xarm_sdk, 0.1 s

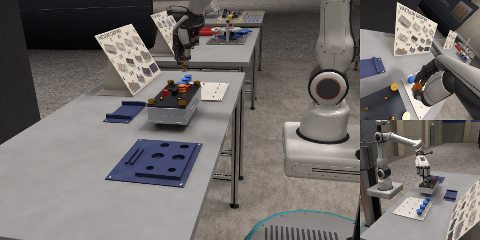R 573 -152 168, 0 -1 -100, 56 -83 1, 19, tips 22 44 176, 34 84 178, 9 85 178, -15 61 79, -31 60 72. Base. Camera 251 1203 468, 23 -90 -37, -97 -23 -4
arm.set_servo_cartesian([573.5, -152.4, 167.7, 179.4, 0.3, 34.2])
arm.set_gripper_position(116)
arm.move_thumb(21.6, 44.4, 176.2)
arm.move_index(34.3, 83.5, 178.1)
arm.move_middle(8.9, 85.2, 177.7)
arm.move_ring(-14.6, 61.0, 79.3)
arm.move_little(-31.2, 59.7, 72.1)
base.move(0.0, 0.0, 0.0)

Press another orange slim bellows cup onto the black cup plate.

arm.set_servo_cartesian([582.6, -99.4, 169.1, 180.2, 0.2, 34.4])
arm.set_gripper_position(25)
arm.move_thumb(24.5, 74.2, 166.1)
arm.move_index(31.1, 68.0, 172.2)
arm.move_middle(8.2, 71.2, 171.4)
arm.move_ring(-15.1, 61.7, 78.8)
arm.move_little(-30.2, 58.9, 72.9)
base.move(0.0, -0.1, 0.0)
